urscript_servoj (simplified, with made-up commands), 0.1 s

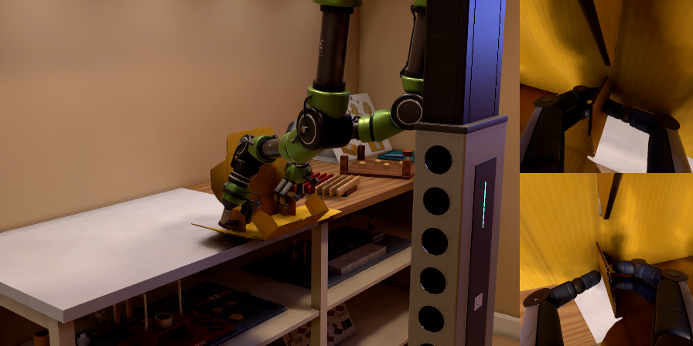R joints -18 -1 82 -29 -79 -62, 484 -122 29, 24 25 -94, -3 97 25, 14, tips 0 -15 129, 12 16 131, -12 15 131. L joints -20 1 78 -29 -75 -61, 490 99 17, 24 -28 -93, 8 96 -27, 0, tips 0 4 122, 12 -10 132, -12 -9 130. Torso joints 779. Base. Camera -718 1454 563, 62 -75 -21, -77 -63 -1
right: servoj([-0.3123, -0.0092, 1.4268, -0.5049, -1.3782, -1.0864])
right: rq_move(227)
right: set_thumb([0.000, -0.015, 0.129])
right: set_index([0.012, 0.016, 0.131])
right: set_middle([-0.012, 0.015, 0.131])
left: servoj([-0.3506, 0.0141, 1.3642, -0.4984, -1.3146, -1.0652])
left: rq_move(255)
left: set_thumb([0.000, 0.004, 0.122])
left: set_index([0.012, -0.010, 0.132])
left: set_middle([-0.012, -0.009, 0.130])
set_torso([0.779])
set_base([0.000, 0.000, 0.0000])

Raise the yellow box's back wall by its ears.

right: servoj([-0.3451, -0.0099, 1.5428, -0.5447, -1.5346, -1.1045])
right: rq_move(213)
right: set_thumb([0.000, -0.020, 0.129])
right: set_index([0.012, 0.018, 0.131])
right: set_middle([-0.012, 0.019, 0.131])
left: servoj([-0.3493, 0.0261, 1.3375, -0.4931, -1.3101, -1.0706])
left: rq_move(254)
left: set_thumb([0.000, -0.006, 0.118])
left: set_index([0.012, 0.006, 0.121])
left: set_middle([-0.012, 0.006, 0.122])
set_base([0.000, 0.000, 0.0001])
